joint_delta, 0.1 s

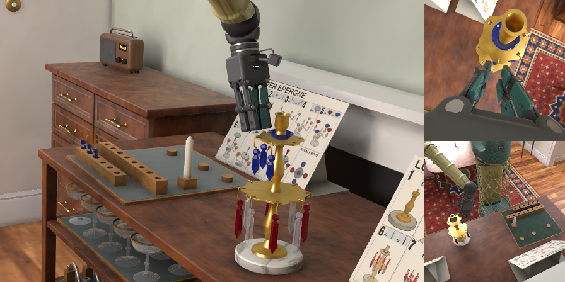R joints 125 53 34 104 87 71 126, 731 -478 298, 5 -34 -94, -99 -15 0, 22. Torso joints 848. Base. Camera -111 -1728 657, 49 83 -26, 87 -49 7

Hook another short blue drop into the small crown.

R507485508523506506516500 B500500500
